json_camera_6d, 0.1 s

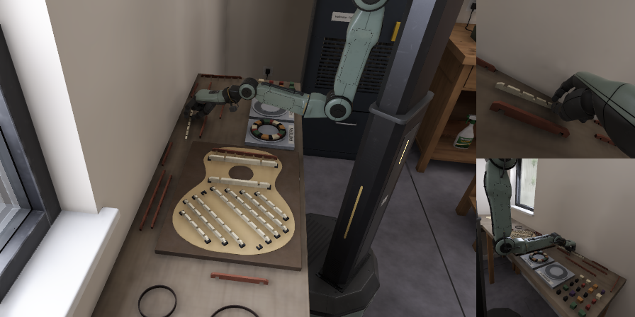R -175 -166 1578, -46 68 58, -85 -51 -8, 0, tips 22 66 143, 28 92 151, 7 49 77, -13 45 71. Base. Camera 865, 5 -79 -61
{"arm": {"position": [-0.175, -0.166, 1.578], "rotation": [-0.239, 0.530, -0.814, -0.854, -0.513, -0.082], "gripper": 0.000, "thumb": [0.022, 0.066, 0.143], "index": [0.028, 0.092, 0.151], "middle": [0.007, 0.049, 0.077], "ring": [-0.013, 0.045, 0.071]}, "base": [0.000, 0.000, 0.000]}

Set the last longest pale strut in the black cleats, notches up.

{"arm": {"position": [-0.174, -0.174, 1.571], "rotation": [-0.240, 0.530, -0.814, -0.854, -0.513, -0.083], "gripper": 0.000, "thumb": [0.023, 0.064, 0.142], "index": [0.028, 0.093, 0.150], "middle": [0.007, 0.048, 0.077], "ring": [-0.013, 0.045, 0.071]}, "base": [0.000, 0.000, 0.000]}
